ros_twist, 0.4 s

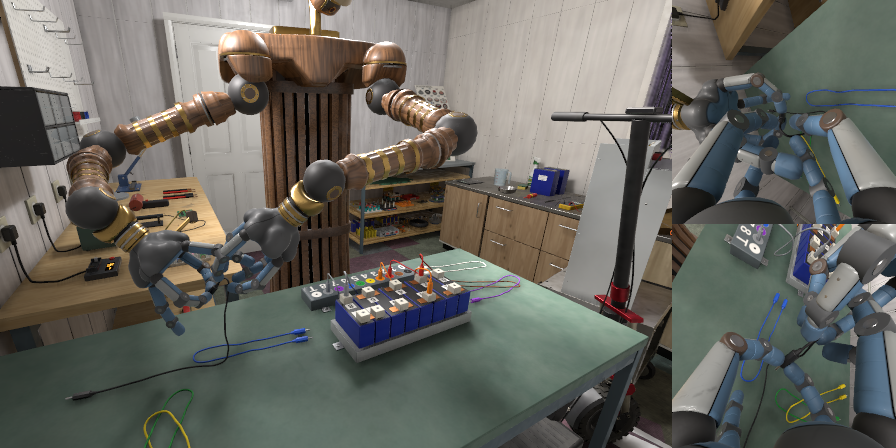R 572 -403 150, 19 68 -71, 96 -28 -1, 6, tips 0 -13 162, 116 0 177, 0 13 161, -116 0 177. L 584 -362 200, -20 -68 -71, -54 68 -50, 30, tips 0 25 179, 25 0 179, 0 -25 179, -25 1 179. Base. Camera 1236 -364 529, -89 32 -33, 34 94 1

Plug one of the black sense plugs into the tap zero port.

right_twist: {linear: {x: 0.019, y: 0.063, z: 0.057}, angular: {x: 0.00, y: 0.00, z: 0.00}}
right_gripper: {position: 0.000}
right_thumb: {thumb_x: 0.000, thumb_y: 0.000, thumb_z: 0.000}
right_index: {index_x: 0.000, index_y: 0.000, index_z: 0.000}
right_middle: {middle_x: 0.000, middle_y: 0.000, middle_z: 0.000}
right_ring: {ring_x: 0.000, ring_y: 0.000, ring_z: 0.000}
left_twist: {linear: {x: 0.000, y: 0.000, z: 0.000}, angular: {x: 0.00, y: 0.00, z: 0.00}}
left_gripper: {position: 0.030}
left_thumb: {thumb_x: 0.000, thumb_y: 0.000, thumb_z: 0.000}
left_index: {index_x: 0.000, index_y: 0.000, index_z: 0.000}
left_middle: {middle_x: 0.000, middle_y: 0.000, middle_z: 0.000}
left_ring: {ring_x: -0.001, ring_y: -0.002, ring_z: 0.001}
cmd_vel: {linear: {x: 0.000, y: 0.000}, angular: {z: 0.000}}
